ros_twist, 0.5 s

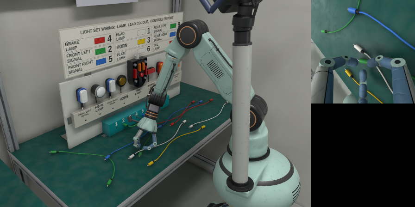R 377 174 35, -2 51 -86, 3 -86 -51, 24, tips 0 -21 132, 16 10 132, -17 10 132. Base. Camera -292 937 774, 54 -71 -44, -79 -62 2

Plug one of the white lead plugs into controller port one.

twist: {linear: {x: 0.002, y: 0.014, z: -0.004}, angular: {x: 0.00, y: 0.00, z: 0.00}}
gripper: {position: 0.024}
thumb: {thumb_x: 0.000, thumb_y: -0.001, thumb_z: 0.003}
index: {index_x: 0.007, index_y: 0.004, index_z: 0.006}
middle: {middle_x: -0.007, middle_y: 0.004, middle_z: 0.006}
cmd_vel: {linear: {x: 0.000, y: 0.000}, angular: {z: 0.000}}
